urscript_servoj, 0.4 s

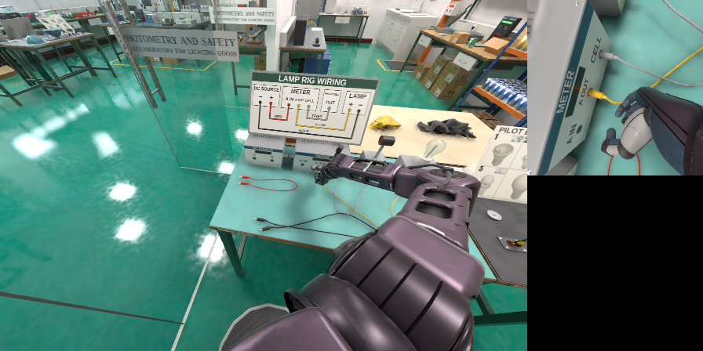R joints -10 78 -16 86 59 -37 172, 435 -540 874, 88 6 -47, -40 -44 -80, 12, tips 14 22 90, 14 57 91, 5 37 62, -8 34 56, -18 33 49. Torso joints 718. Base. Camera 117 -48 1439, 56 -39 -74, -57 -82 0
servoj([-0.1719, 1.3696, -0.2859, 1.4963, 1.0272, -0.6388, 3.0096])
rq_move(216)
set_thumb([0.014, 0.022, 0.090])
set_index([0.014, 0.057, 0.091])
set_middle([0.005, 0.037, 0.062])
set_ring([-0.008, 0.034, 0.056])
set_little([-0.018, 0.033, 0.049])
set_torso([0.718])
set_base([0.000, 0.000, 0.0000])

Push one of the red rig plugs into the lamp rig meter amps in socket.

servoj([-0.1739, 1.3703, -0.2863, 1.4925, 1.0330, -0.6340, 3.0050])
rq_move(215)
set_thumb([0.015, 0.022, 0.090])
set_index([0.014, 0.058, 0.091])
set_base([0.062, 0.060, 0.0014])
